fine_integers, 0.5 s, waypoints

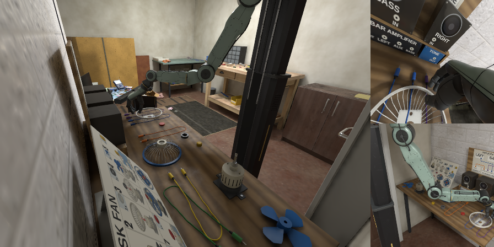R 649 -257 845, 0 1 -100, 98 -19 0, 23, tips 19 36 149, 27 78 150, 5 77 150, -16 78 145. Camera 653 840 1301, -27 -85 -46, -96 29 3
64948,-25722,84465,-24138,-20008,-52,2261,1949,3566,14876,2709,7789,14982,529,7684,15028,-1606,7818,14547

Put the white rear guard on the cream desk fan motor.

64924,-25730,83834,-24178,-20035,-73,557,1963,4334,14878,2708,6828,14990,530,6532,14937,-1606,6859,14551
